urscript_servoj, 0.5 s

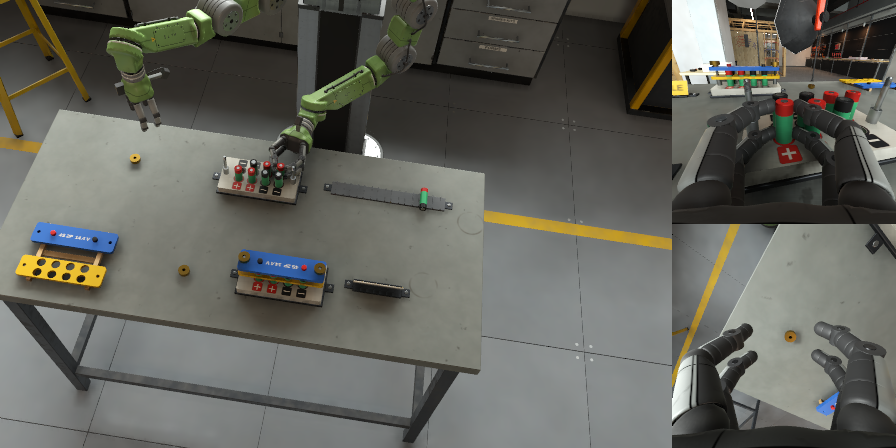R joints 34 7 79 26 122 145 50, 487 -470 155, 0 0 -100, 79 61 0, 68, tips 18 -42 146, 18 42 147, -18 42 147, -18 -42 147. L joints -49 -10 10 81 66 44 4, 527 -83 56, 98 -21 0, -21 -98 0, 15, tips 18 16 146, 18 -16 146, -18 -15 146, -18 16 146. Torso joints 747. Base. Camera 1629 131 1548, -54 -2 -84, -14 99 6
servoj([0.5908, 0.1169, 1.3818, 0.4490, 2.1320, 2.5353, 0.8801]) # right
rq_move(118) # right
set_thumb([0.018, -0.042, 0.146]) # right
set_index([0.018, 0.042, 0.147]) # right
set_middle([-0.018, 0.042, 0.147]) # right
set_ring([-0.018, -0.042, 0.147]) # right
servoj([-0.8487, -0.1766, 0.1772, 1.4133, 1.1557, 0.7623, 0.0685]) # left
rq_move(224) # left
set_thumb([0.018, 0.016, 0.146]) # left
set_index([0.018, -0.016, 0.146]) # left
set_middle([-0.018, -0.015, 0.146]) # left
set_ring([-0.018, 0.016, 0.146]) # left
set_torso([0.747])
set_base([0.000, 0.000, 0.0000])

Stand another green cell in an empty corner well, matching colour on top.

servoj([-0.8488, -0.1776, 0.1781, 1.4145, 1.1579, 0.7617, 0.0656]) # left
rq_move(219) # left
set_thumb([0.018, 0.017, 0.146]) # left
set_index([0.018, -0.017, 0.146]) # left
set_middle([-0.018, -0.016, 0.146]) # left
set_ring([-0.018, 0.017, 0.146]) # left
set_base([0.000, 0.000, -0.0001])
